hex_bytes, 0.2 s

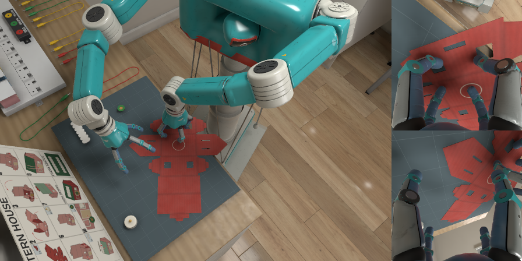R -158 921 418, 46 88 -11, 86 -47 -20, 126, tips 0 -73 123, 72 0 123, 0 72 123, -72 0 123. L -34 994 523, -3 100 -8, 88 6 47, 65, tips 0 43 122, 37 0 122, 0 -36 122, -35 0 122. Base. Camera 1017, 3 88 47, 100 -4 0

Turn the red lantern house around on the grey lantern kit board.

80080080080080080000080080080080080080080080080080080080080C81580381B80F9A29AC8007F780B8438008218007BA81F7BA80081F800800800
